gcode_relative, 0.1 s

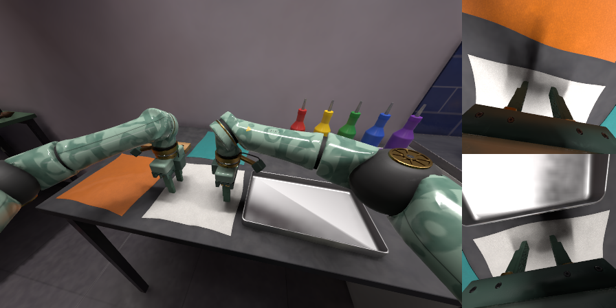R 550 90 863, 0 1 -100, -100 0 0, 43. L 549 270 864, 1 0 -100, 100 0 1, 43. Base. Camera 225 17 1235, 81 16 -56, 20 -98 0

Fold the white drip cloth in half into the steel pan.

T1 G91 G1 X0.0 Y0.0 Z0.0 A0.0 B0.0 C0.0 S40.0
T2 G91 G1 X0.0 Y0.0 Z0.0 A0.0 B0.0 C0.0 S40.0
